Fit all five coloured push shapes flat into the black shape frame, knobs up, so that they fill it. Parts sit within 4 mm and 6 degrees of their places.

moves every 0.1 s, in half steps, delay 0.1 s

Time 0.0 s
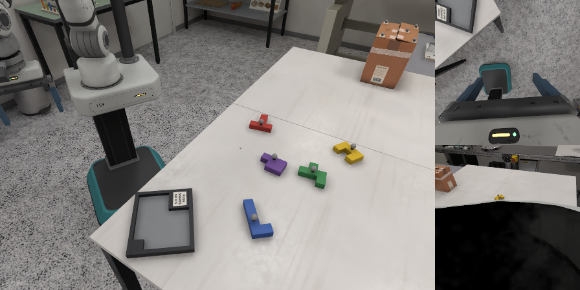C540 R386600394500600499413499451110e386496475

hold
B501500503
B505500511
B509500525
B513500541
R503500500 B518501556
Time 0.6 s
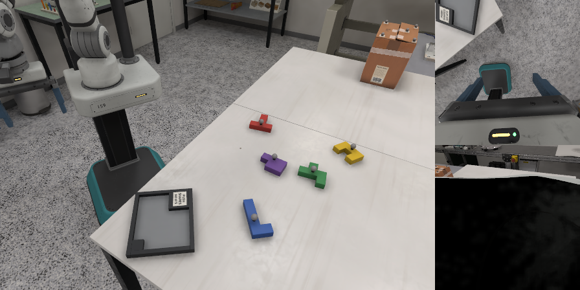C540 R390600392500600499414499449110e387496474

B523502570
B526502582
B528503594
R499500502 B531505603
R506500502 B534507608
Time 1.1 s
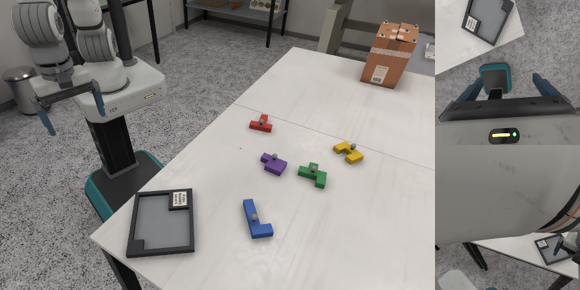C540 R421600386500600499426500433110e401496467

B532506608
B531507609
B532512596
B529510587
B525510578
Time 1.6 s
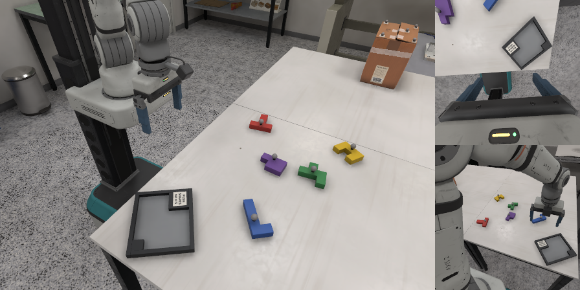C540 R473600393499600499452499412110e426496462

B524516557
R507502504 B520517549
B515516541
R491498495 B513519524
R502500501 B509520513
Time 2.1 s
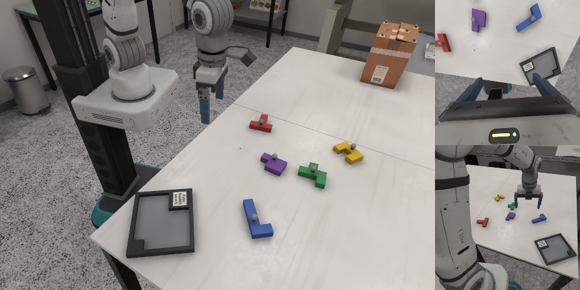C540 R500600403500600499471499404110e443496461

B505520507
R494498498
hold
hold
hold
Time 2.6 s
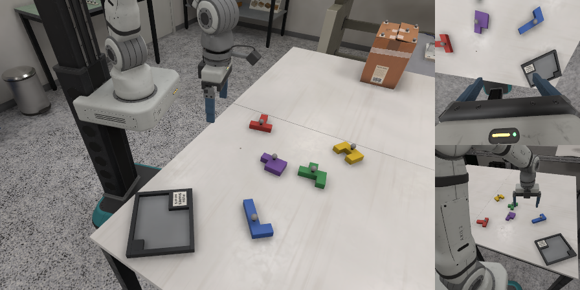C540 R502600403500600499472499404110e444496462

hold
hold
hold
hold
R516514506500496500460 B500500500
R534530513500492500460
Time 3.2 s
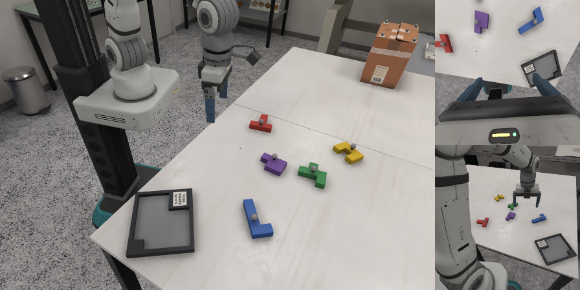C540 R502600403500600499472499404110e444496461

R554552520500486500460
R574568524500480500460
R584580528500478500460
R584578531500478500460
R584578531501478498462
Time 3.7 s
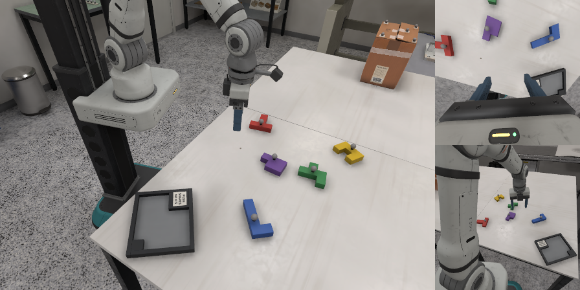C540 R519616410500600499488499401068e457501456

R589580529501476498500
R587580530501476498500
R586580532500478500500
R584580531498478499500
R577578527500478497500
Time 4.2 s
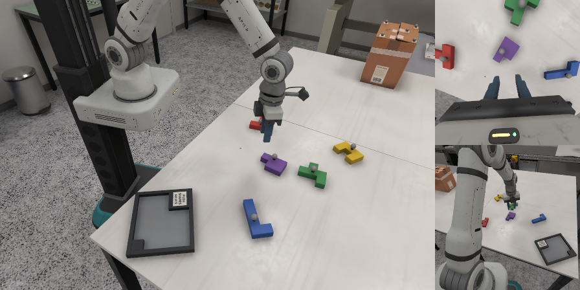C540 R542637418499600500508500400034e480514451

R557566520500482497500
R535550512501488498500
R517526504
hold
hold
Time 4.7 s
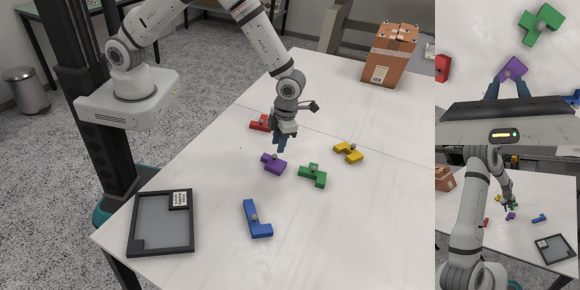C540 R553651422500600500520500402034e493526450

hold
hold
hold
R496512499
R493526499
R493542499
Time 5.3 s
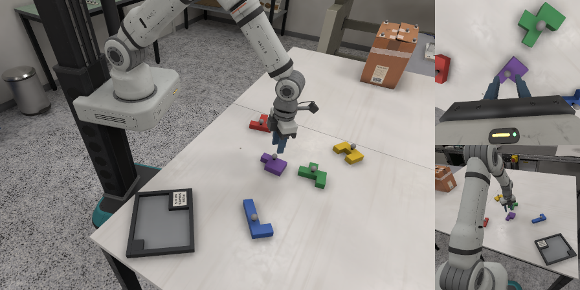C540 R553652422500600500520500402034e493526450

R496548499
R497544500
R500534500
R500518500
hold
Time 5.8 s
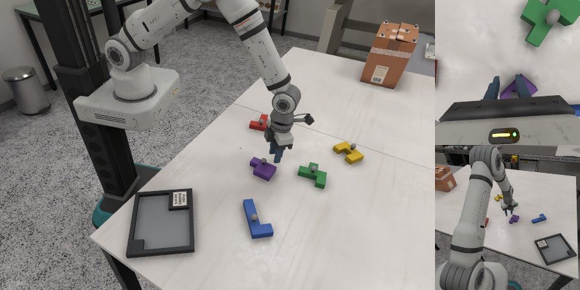C540 R552663422500600500520500402034e497532447

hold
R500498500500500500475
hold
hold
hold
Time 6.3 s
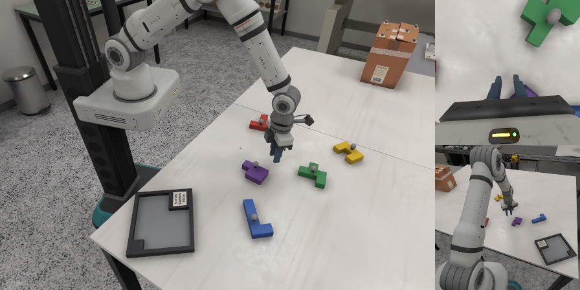C540 R552663421500600500520500402021e497533447

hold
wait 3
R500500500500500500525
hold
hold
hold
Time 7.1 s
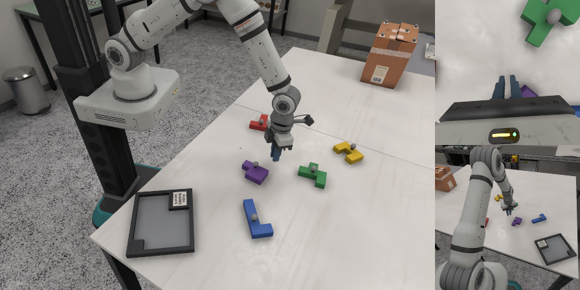C540 R552663421500600500520500402016e497533447

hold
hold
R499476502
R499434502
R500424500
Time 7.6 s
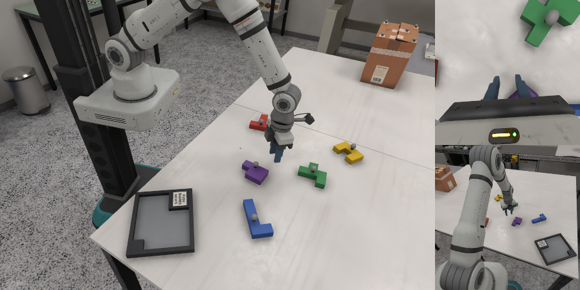C540 R552660422500600500520500402034e497532448

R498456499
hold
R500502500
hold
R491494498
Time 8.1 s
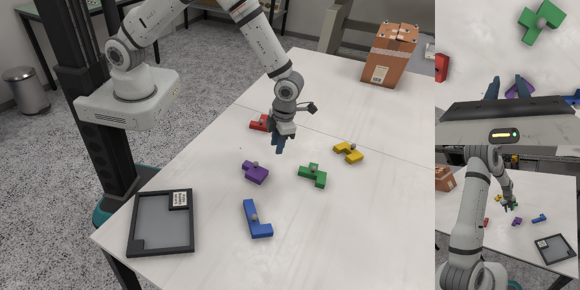C540 R552651421500600500520500402034e493526449

R478484489
R456480475498502499500
R429488460498504499500
R422504459500504500500
R440516469
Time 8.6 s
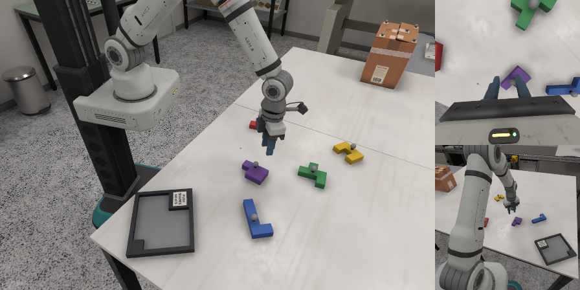C540 R541649415501600500518500402034e487522448

R468518483499502502500
R488510492499502502500
hold
hold
hold
R500510500
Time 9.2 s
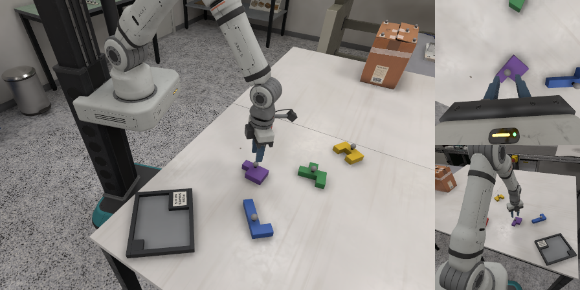C540 R535651412500600500517500401034e484521444

R499524502
R500538500
R500546500
R498540499
R498530499
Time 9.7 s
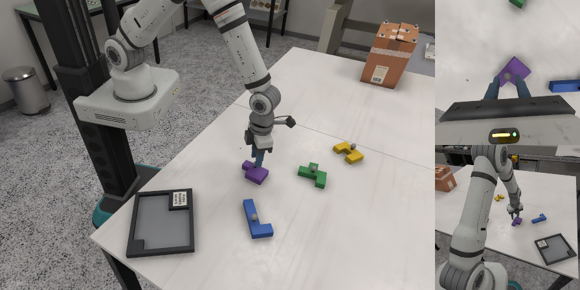C540 R535660412500600500517500401034e488526442

R500516500
hold
hold
R500498500500500500476
hold
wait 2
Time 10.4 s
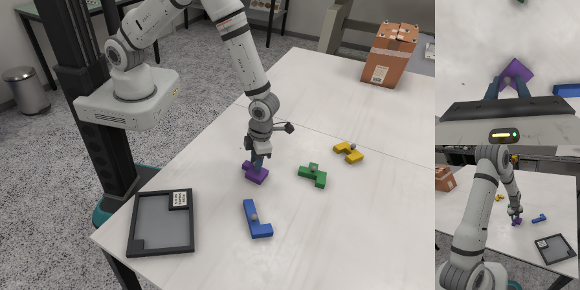C540 R535663412500600500517500401034e489528441

hold
hold
hold
hold
hold
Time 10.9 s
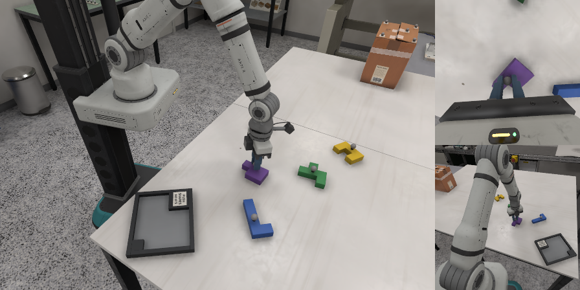C540 R535663412500600500517500401017e489528441

R499500502500500500492
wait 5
R500480500
R498454499
R497422495500504500500
R488406487500508500500
R463422460500518500500
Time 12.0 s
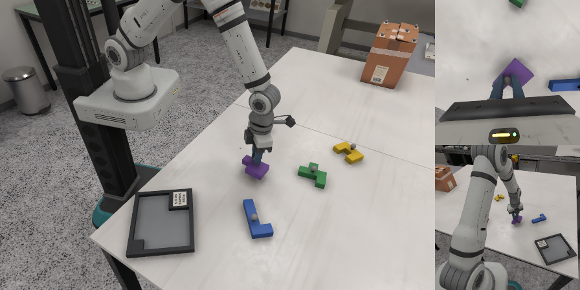C540 R534654412500600500516500401017e485522443

R436452434500528500500
R422480416502534501500
R419492414500534500500
R419500414500534500500
R419500414500536500500
